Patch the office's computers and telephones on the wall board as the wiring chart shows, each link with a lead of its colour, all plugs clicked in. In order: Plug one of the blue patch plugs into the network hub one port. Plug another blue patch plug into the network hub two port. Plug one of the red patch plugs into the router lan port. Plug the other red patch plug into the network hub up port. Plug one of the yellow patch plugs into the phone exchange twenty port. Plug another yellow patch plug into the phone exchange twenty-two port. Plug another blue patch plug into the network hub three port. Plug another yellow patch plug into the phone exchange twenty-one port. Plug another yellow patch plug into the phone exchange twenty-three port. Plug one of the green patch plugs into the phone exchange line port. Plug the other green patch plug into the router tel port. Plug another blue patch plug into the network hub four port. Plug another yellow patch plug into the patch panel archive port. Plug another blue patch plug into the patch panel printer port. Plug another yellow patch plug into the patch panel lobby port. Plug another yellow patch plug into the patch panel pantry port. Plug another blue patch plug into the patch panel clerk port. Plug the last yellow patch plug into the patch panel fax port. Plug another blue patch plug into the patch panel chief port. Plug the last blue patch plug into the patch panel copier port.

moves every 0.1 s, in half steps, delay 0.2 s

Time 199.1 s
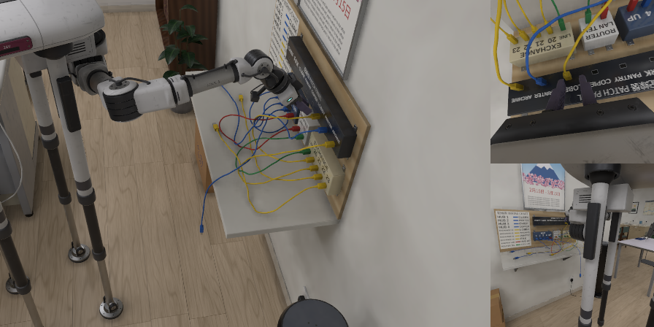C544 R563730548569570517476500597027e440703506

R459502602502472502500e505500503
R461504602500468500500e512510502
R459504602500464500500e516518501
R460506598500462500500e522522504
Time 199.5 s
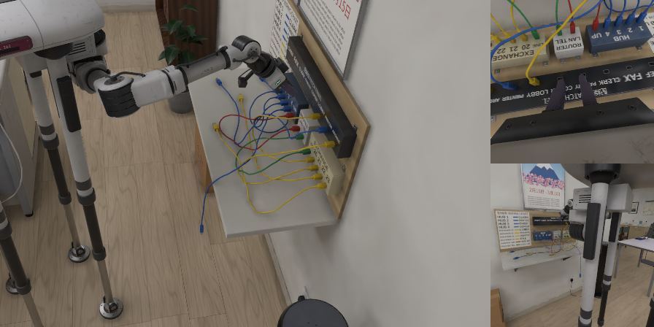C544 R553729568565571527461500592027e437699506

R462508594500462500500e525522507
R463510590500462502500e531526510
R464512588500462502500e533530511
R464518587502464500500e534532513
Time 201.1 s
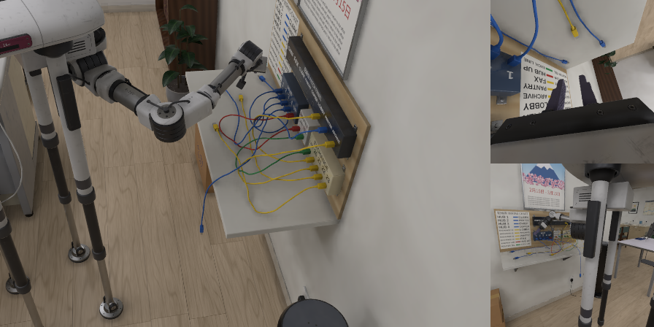C544 R523760635504571570400500506027e465731522

R488592528500478500500e514552531
R491588523500488500500e507548524
R494570517500494500500e501538515
R498550512e500526510
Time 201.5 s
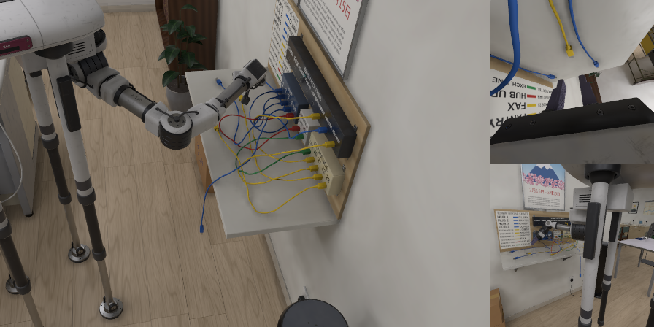C544 R520781642490571570401500486027e469744529

R499526506e499512504
R500508502
hold
hold
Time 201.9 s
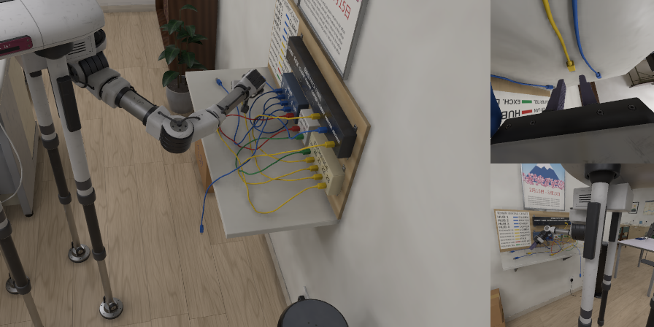C544 R519790645488571570401500484027e469750532

hold
R498508508
R497518514
R497528516
R497530514
R498528510
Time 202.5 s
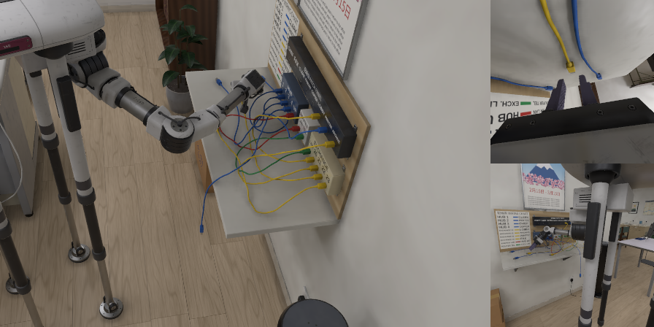C544 R519792646488571570401500484027e470751533

R499520504
R500510500
R500504500
hold
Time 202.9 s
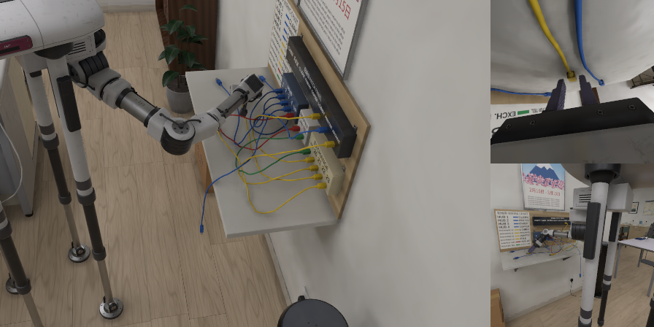C544 R518798648488571570401500484027e470754535

R500500500500502500473
Re500496498
hold
hold
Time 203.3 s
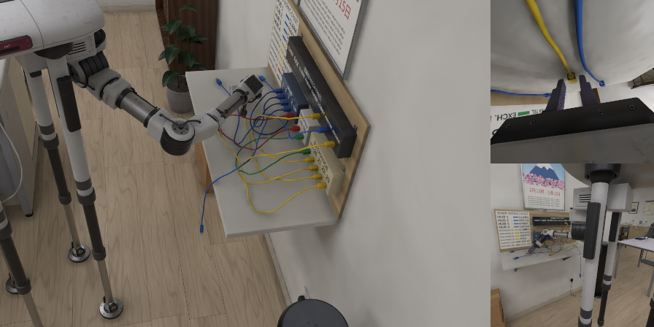C544 R518798648489571570401500485027e470755534

hold
hold
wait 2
R496484497
R493464494e498480487
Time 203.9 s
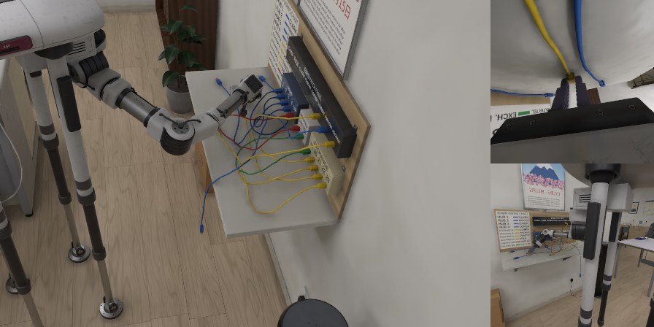C544 R518798648489571570401500485014e470754534

R495440487500510500500e493466474
R499426477500520500500e487454463
R506424469500528500500e481448455
R514428462500532500500e478446457
